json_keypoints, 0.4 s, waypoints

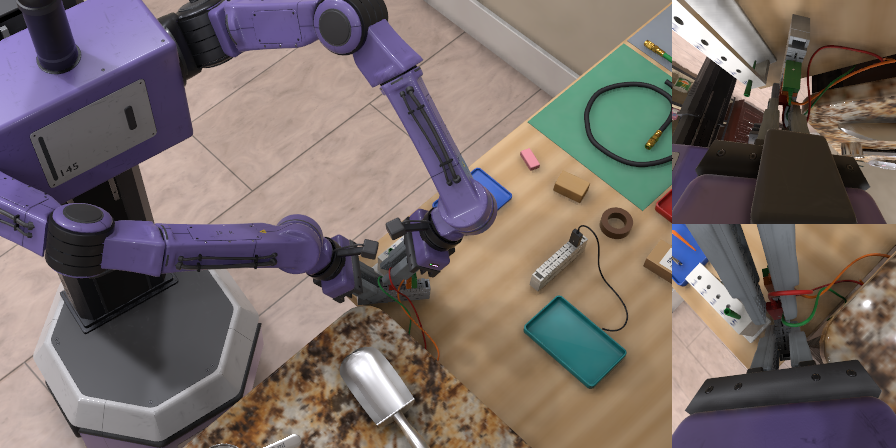R 507 283 37, 29 54 -79, 88 -48 0, 19. L 519 307 87, -25 -48 -84, 88 -47 1, 17. Camera 1248 -274 1701, -45 29 -84, 56 83 -1
{"right": {"points": [472.4, 218.7, 132.3, 490.0, 292.7, 37.5, 524.7, 274.0, 37.5]}, "left": {"points": [548.9, 364.8, 188.5, 535.7, 298.7, 87.5, 503.3, 316.0, 87.1]}}

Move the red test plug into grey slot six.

{"right": {"points": [474.1, 222.3, 122.0, 499.3, 291.0, 26.4, 517.2, 281.4, 26.4]}, "left": {"points": [551.2, 365.6, 183.7, 543.2, 295.5, 83.2, 497.8, 320.3, 82.8]}}
